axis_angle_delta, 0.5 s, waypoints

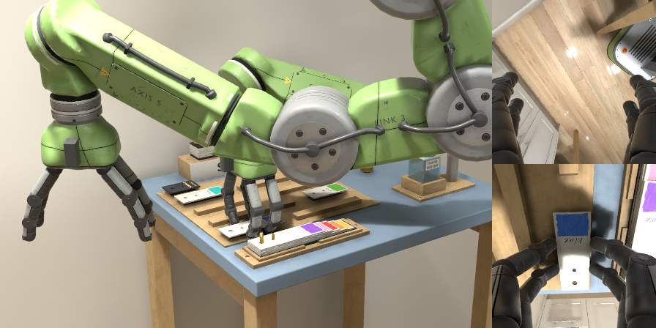R 432 8 861, 0 0 -100, -91 42 0, 38, tips 18 -27 147, 18 26 146, -18 27 146, -18 -27 147. L 442 350 987, 6 -6 -100, -83 -56 -2, 126, tips 18 74 147, 18 -74 147, -18 -74 147, -18 74 147. Base. Camera -223 914 1368, 56 -76 -34, -81 -58 -3

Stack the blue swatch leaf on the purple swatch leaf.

right position: -2.7 0.9 4.4; gripper: 3.4; thumb: 0.0 0.1 0.0; index: 0.0 -0.2 0.0; middle: 0.0 -0.2 0.0; ring: 0.0 0.2 0.0
left position: 0.0 0.0 0.0; rotation: 0.64 -0.77 -0.05 0.1
base: 0.0 0.0 0.0
